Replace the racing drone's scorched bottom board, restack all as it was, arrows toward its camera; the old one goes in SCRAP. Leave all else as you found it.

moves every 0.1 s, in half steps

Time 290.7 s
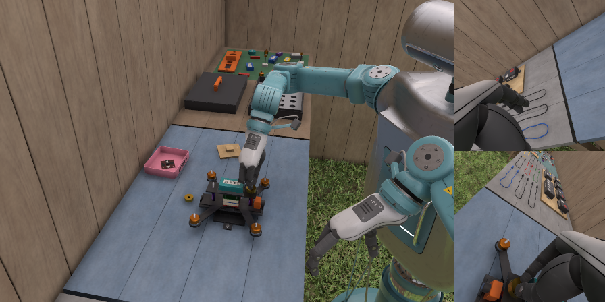C534 R516656447502600502459502409000t515538624i516556626m506544575e548619535 L549629361500600500597500525096t515512623i521394624m504394625e596608303

R500498500498392502500
R500500500498390502500
R502500498498386500500
R502500498498382500500
R502500500500378500500e448500412
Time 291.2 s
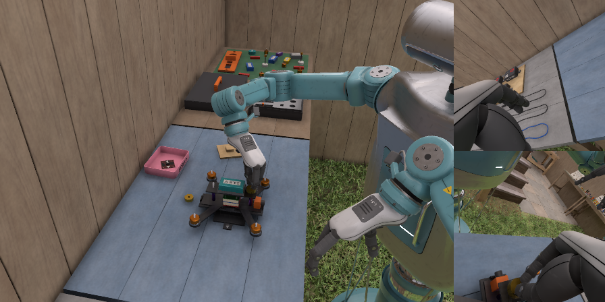C534 R516656447500600500557500418000t515538624i516556626m506544575e540620523 L549629361500600500597500525096t515512623i521394624m504394625e596608303

R502500500500378502500
R502504500500408502500
R502514500502456500500
R500516502502520500500
R500512500502578500500t500499500i500499500
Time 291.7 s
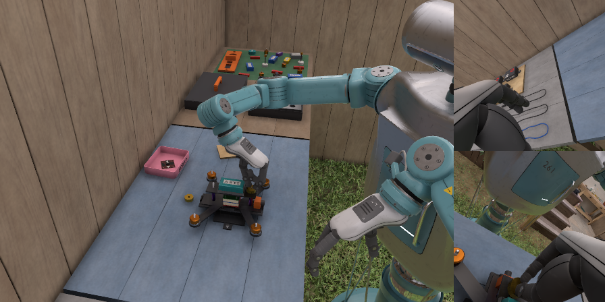C534 R516657446499600500583501444000t515538624i516557626m506544575e534620511 L549629361500600500597500525096t515512623i521394624m504394625e596608303

R500512502502612500500
R500512502502622498500
R500512502500620498500
R500512502500616498500t502499501i500498499
R500512502500612498500
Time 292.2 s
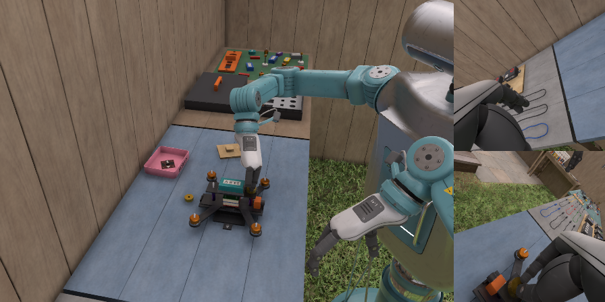C534 R516657446500600502492502400000t514539624i516557626m506544575e546620531 L549629361500600500597500525096t515512623i521394624m504394625e596609303

R500512502498610498500
R502512502498608500500t502498501e516514512
R502514502500608500500i500497499
R502512500500612500500
R502514500498616500500t503497501i501496499
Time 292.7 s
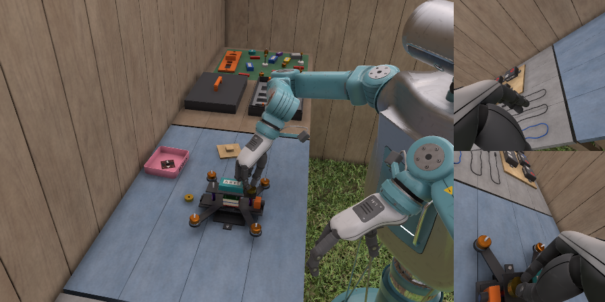C534 R515657447502600502412503452000t514539624i516557626m506544575e546623531 L549629361500600500597500525096t515512623i521394624m504394625e596608303

R500512502498616502500
R502504500500578502500
R502496498500528502500i500496499
R502494498498464500500
R502496498498412500500t500499501
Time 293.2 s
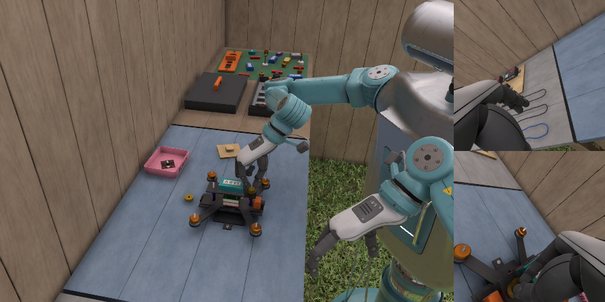C534 R516656447503600501403503475000t517536625i516553625m506544575e541626522 L549629361500600500597500525096t515512623i521394624m504394625e596608303

R502498500498386502500t499501500i500501500
R500498500498382502500t498502499i499503500
R500498498498386502500i500503501
R500498498496388501500
R500498500496388499500
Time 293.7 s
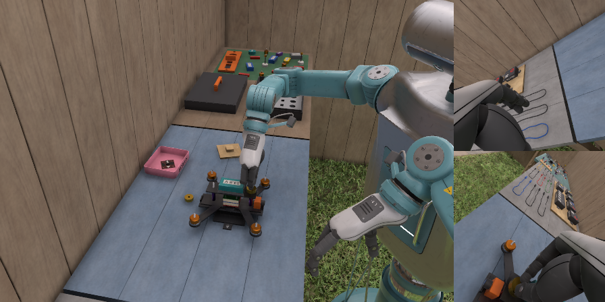C534 R516656447501600502473502404000t515538624i516556626m506544575e549622534 L549629361500600500597500525096t515512623i521394624m504394625e596608303

R500498500498386500500
R502498498498382500500
R502500498498380502500
R502504498498404502500
R502514500500452500500
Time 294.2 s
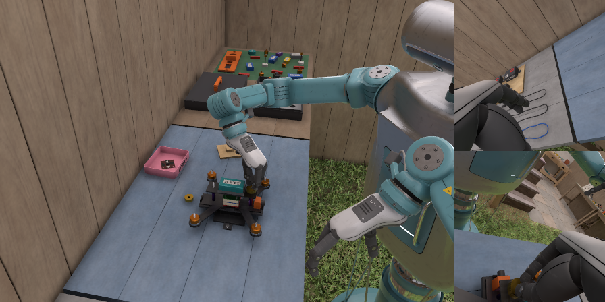C534 R516657446500600500562500422000t515538624i516556626m506544575e539624519 L549629361500600500597500525096t515512623i521394624m504394625e596608303

R500516500502514500500
R500514502504572501500
R497514504504608501500i499501500
R495514503502618500500
R495514503500616500500e540480560
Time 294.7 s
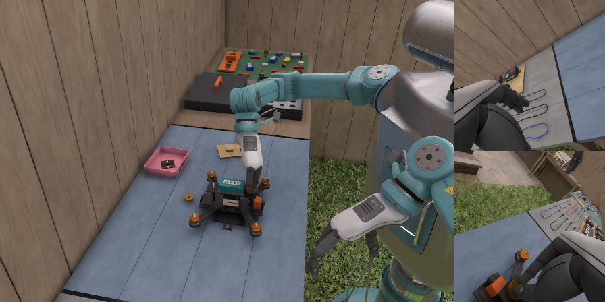C534 R516657446501600501493501400000t515538624i516555625m506544575e546624530 L550629361500600500597500525096t515512623i521394624m504394625e596608303

R497514506500612500500i499502500e529480540
R497514506502610500500
R499514506502610498500i499502501
R499514506500612498500
R499514506500616500500
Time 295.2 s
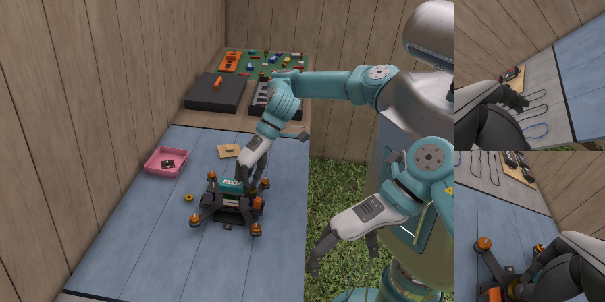C534 R515657446502600500412502452000t515538624i516555625m506544575e547623531 L549629361500600500597500525096t515512623i521394624m504394625e596608303

R501514506502616500500
R501506504502578500500
R502496502500528500500
R502496502500464498500
R502498500500412498500
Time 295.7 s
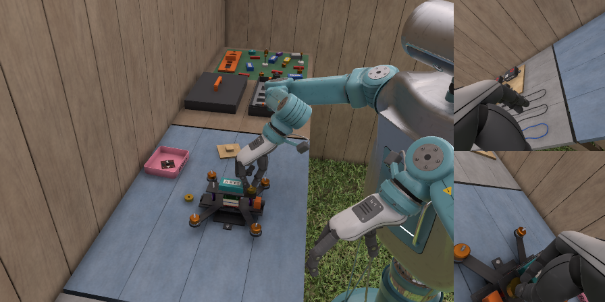C534 R516656447503600501403503475000t515538624i516557626m506544575e541627522 L549629361500600500597500525096t515512623i521394624m504394625e596608303

R502498498498386500500i500499499
R502498498496386501500
R500498498496422501500
R498496498496466501500
hold
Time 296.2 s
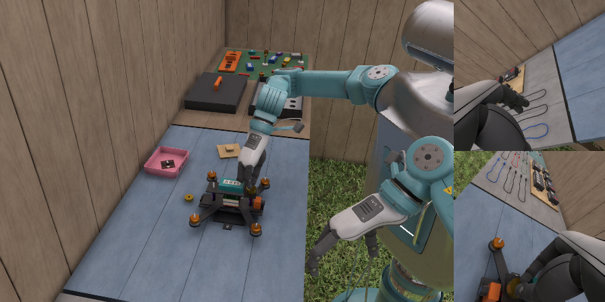C534 R516656447502600501440501420000t515538624i516556625m506544575e549622534 L549629361500600500597500525096t515512623i521394624m504394625e596608303

hold
R502502500502456500500
R502502498502410502500
R500500500500390502500
R500498500500386500500
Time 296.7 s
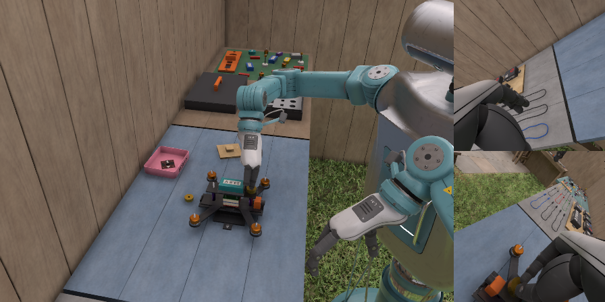C534 R516656447500600502498502400000t515538624i516556625m506544575e547622532 L549629361500600500597500525096t515512623i521394624m504394625e596608303

R502498498500382500500
R502500498500382500500
R502506500500414500500
R502514500500462500500
R500516500502526500500
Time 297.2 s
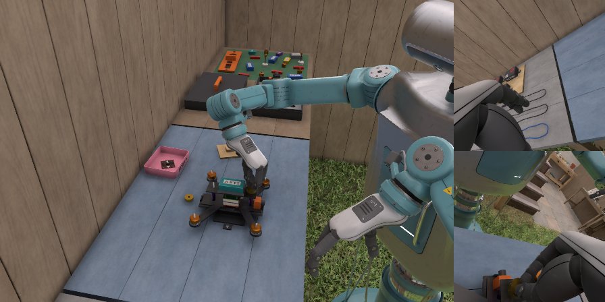C534 R516657446499600501561501421000t515538624i516555625m506544575e539624518 L549629361500600500597500525096t515512623i521394624m504394625e596608303

R500512502502582500500i500501501
R498512502502612500500e548494577
R497512504500618500500
R497512504500616500500i499503501
R497514504500612500500
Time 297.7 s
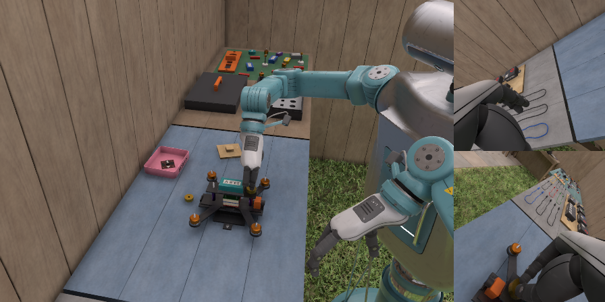C534 R516657446501600502469502405000t515538624i517554625m506544575e548622533 L550629361500600500597500525096t515512623i521394624m504394625e596608303

R497514504500610502500i499504501e511514506
R497514504500612502500
R497514506500616500500i499505501
R497514506500620500500
R499510506500610500500i499505502
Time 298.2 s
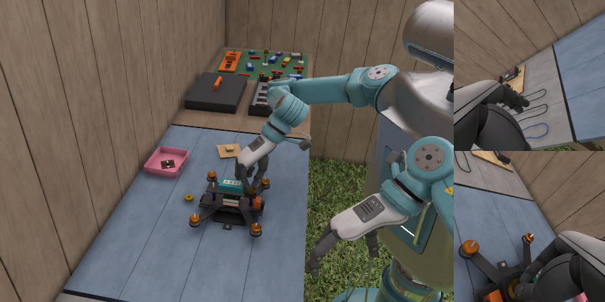C534 R516657446501600500403501477000t516538624i516554625m506544575e544628525 L549629361500600500597500525096t515512623i521394624m504394625e596608303

R499500504500566500500e471510447
R500494502500510500500i499506502
R500496502500446500500e519474549
R502496498500400500500i500500499
R502498498500384500500i500498499
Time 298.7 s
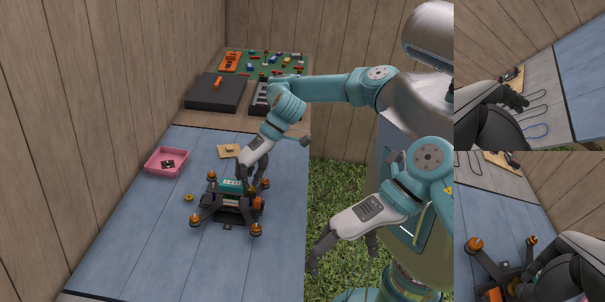C534 R516656447502600502414503449000t515538624i516558626m506544575e544626527 L549629361500600500597500525096t515512623i521394624m504394625e596609303

R502498498498384500500e537468556
R500498498498388500500i500498500
R500496500496392499500
R500498500498392500500e484492486
R500500500498388500500
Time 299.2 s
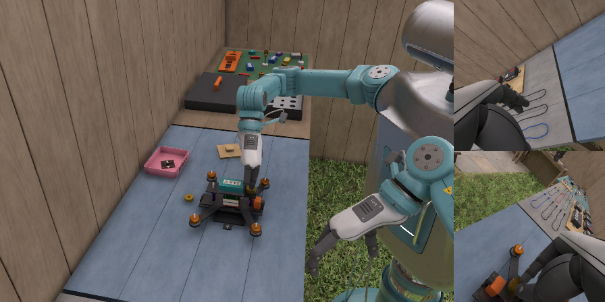C534 R516656447500600503497503400000t515538624i516556626m506544575e547621533 L549629361500600500597500525096t515512623i521394624m504394625e596608303

R502500498500382500500
R502500498500380500500
R502504498498412500500
R502514500
R500516502502526500500e513500522
